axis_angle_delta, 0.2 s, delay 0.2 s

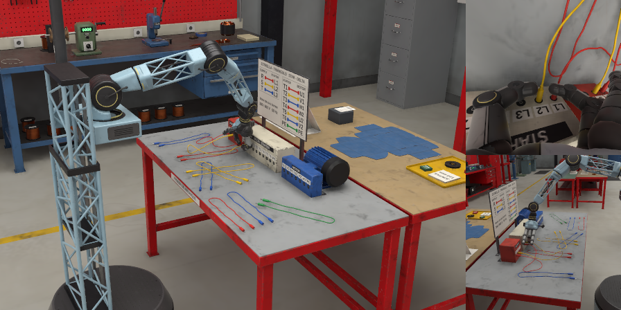R 853 209 49, 7 35 -93, -10 94 34, 18, tips 0 -22 158, 30 121 160, 0 20 160, -30 119 162. Camera -655 -2411 1222, 45 81 -38, 87 -49 0

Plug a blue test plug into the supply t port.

position: -0.2 -0.4 1.0; gripper: 2.0; thumb: 0.0 -0.2 0.0; index: 0.0 0.4 -0.3; middle: 0.0 0.1 0.0; ring: 0.0 0.7 -0.6
